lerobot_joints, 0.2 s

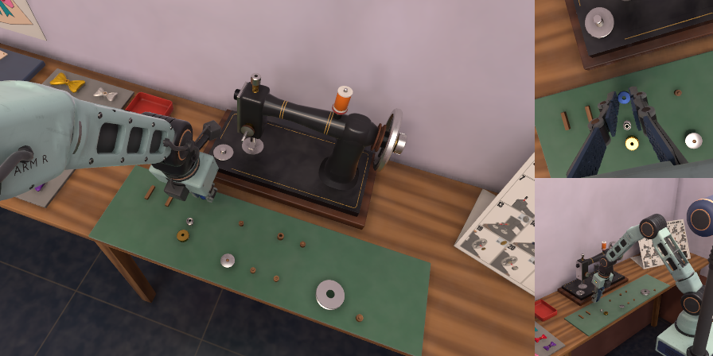R joints -7 38 -4 104 2 22 4, 597 32 65, 28 -1 -96, -2 -100 0, 20. Torso joints 378. Base. Camera 244 -183 750, 53 12 -84, 31 -95 6
{"j1.pos": -7.0, "j2.pos": 37.5, "j3.pos": -3.8, "j4.pos": 104.3, "j5.pos": 1.8, "j6.pos": 21.9, "j7.pos": 4.0, "grip.pos": 14, "t1.pos": 377.7, "forward.pos": 0.0, "left.pos": 0.0, "turn_left.pos": 0.0}

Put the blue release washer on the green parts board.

{"j1.pos": -6.5, "j2.pos": 41.3, "j3.pos": -3.0, "j4.pos": 96.9, "j5.pos": 2.2, "j6.pos": 33.8, "j7.pos": 4.0, "grip.pos": 0, "t1.pos": 377.6, "forward.pos": 0.1, "left.pos": 0.0, "turn_left.pos": 0.0}
